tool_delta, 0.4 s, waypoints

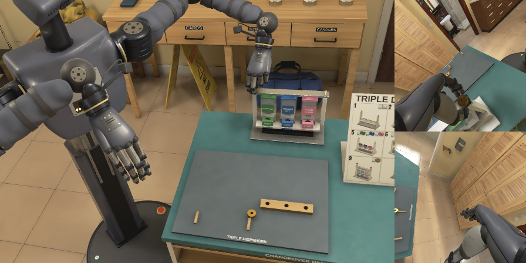R -234 677 625, 0 100 0, 64 0 -77, 96, tips 15 -12 123, 21 106 124, 4 106 125, -13 107 122, -28 104 102. L 98 911 1140, 0 100 1, 39 -1 92, 31, tips 15 -24 124, 23 -70 125, 7 -70 125, -10 -41 63, -22 -39 58. Base. Camera 1123, -8 70 71, 99 12 0

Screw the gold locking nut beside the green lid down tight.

R500500500 L502500500500500409501t500500500i500500500m500500500r500500503l501500501 B500500500
